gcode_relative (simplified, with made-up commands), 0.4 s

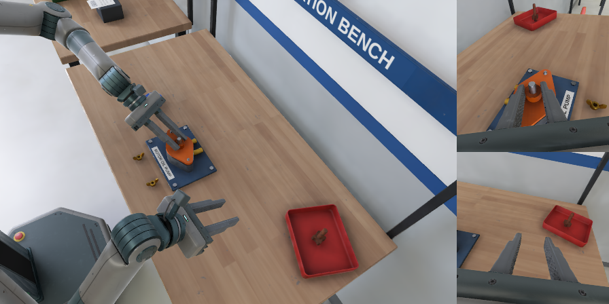R 592 -432 188, 81 6 -58, 8 -100 0, 46. L 613 -114 81, 42 -70 -57, -86 -52 0, 31. Camera 384 -684 910, 35 46 -82, 86 -51 8

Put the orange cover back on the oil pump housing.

T2 G91 G1 X0.3 Y0.0 Z-7.2 A0.0 B0.0 C0.0 S1.0
